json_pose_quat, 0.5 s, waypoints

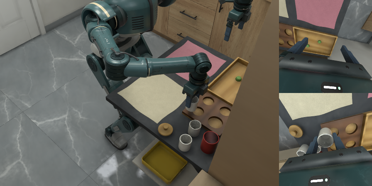R 517 -146 94, -1 -1 -100, 1 100 -1, 47. L 464 213 223, 0 0 -100, 0 100 0, 110. Base. Camera 889 -865 1001, -46 49 -74, 73 68 0
{"right": {"position": [0.517, -0.146, 0.094], "rotation": [0.006, -0.003, -1.000, 0.005], "gripper": 0.047}, "left": {"position": [0.464, 0.213, 0.223], "rotation": [0.000, 0.000, -1.000, 0.000], "gripper": 0.110}, "base": [0.000, 0.000, 0.000]}

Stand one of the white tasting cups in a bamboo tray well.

{"right": {"position": [0.535, -0.042, 0.092], "rotation": [0.004, -0.004, -1.000, 0.004], "gripper": 0.041}}
